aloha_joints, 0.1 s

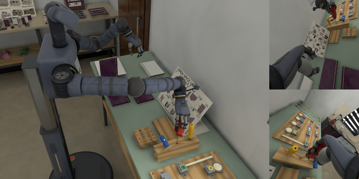R joints 91 13 -120 47 -104 94 -58, 668 -278 1097, -5 -11 -99, 3 -99 10, 15, tips -1 34 120, 20 44 118, 6 84 128, -9 90 122, -30 75 110. L joints 37 46 -10 121 67 -99 6, 481 250 1236, 0 0 -100, -82 57 0, 36, tips 15 -21 124, 24 -72 125, 6 -72 125, -10 -40 66, -21 -39 59. Torso joints 888. Base. Camera 252 -1167 2086, 12 77 -63, 99 -15 1
[0.650, 0.798, -0.178, 2.116, 1.171, -1.721, 0.097, 0.38, 0.015, -0.021, 0.124, 0.024, -0.072, 0.125, 0.006, -0.072, 0.125, -0.010, -0.040, 0.066, -0.021, -0.039, 0.059, 1.584, 0.230, -2.089, 0.822, -1.818, 1.647, -1.005, 0.16, -0.001, 0.034, 0.120, 0.020, 0.044, 0.118, 0.006, 0.084, 0.128, -0.009, 0.090, 0.122, -0.030, 0.075, 0.110, 0.888, 0.000, 0.000, 0.000]

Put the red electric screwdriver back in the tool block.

[0.648, 0.799, -0.176, 2.118, 1.171, -1.721, 0.097, 0.38, 0.015, -0.021, 0.124, 0.024, -0.072, 0.125, 0.007, -0.072, 0.125, -0.010, -0.040, 0.066, -0.021, -0.039, 0.060, 1.582, 0.230, -2.089, 0.824, -1.819, 1.647, -1.003, 0.00, 0.004, 0.057, 0.111, 0.020, 0.046, 0.118, 0.005, 0.052, 0.119, -0.009, 0.087, 0.122, -0.027, 0.076, 0.110, 0.888, 0.000, 0.000, 0.001]
